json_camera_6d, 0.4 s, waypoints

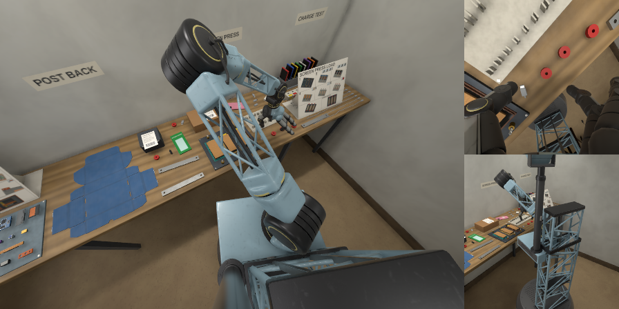R 245 -172 950, 17 47 86, 92 22 -31, 97, tips 0 -60 176, 30 124 157, 0 61 178, -30 122 159. Base. Camera 806, 0 -53 -85
{"arm": {"position": [0.245, -0.172, 0.950], "rotation": [0.340, -0.852, 0.399, 0.925, 0.224, -0.308], "gripper": 0.097, "thumb": [0.000, -0.060, 0.176], "index": [0.030, 0.124, 0.157], "middle": [0.000, 0.061, 0.178], "ring": [-0.030, 0.122, 0.159]}, "base": [0.000, 0.000, 0.000]}

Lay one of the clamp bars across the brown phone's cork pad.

{"arm": {"position": [0.316, -0.194, 0.963], "rotation": [0.487, -0.789, 0.374, 0.865, 0.375, -0.334], "gripper": 0.086, "thumb": [0.000, -0.055, 0.176], "index": [0.030, 0.125, 0.157], "middle": [0.000, 0.053, 0.178], "ring": [-0.030, 0.124, 0.157]}, "base": [0.000, 0.000, 0.000]}
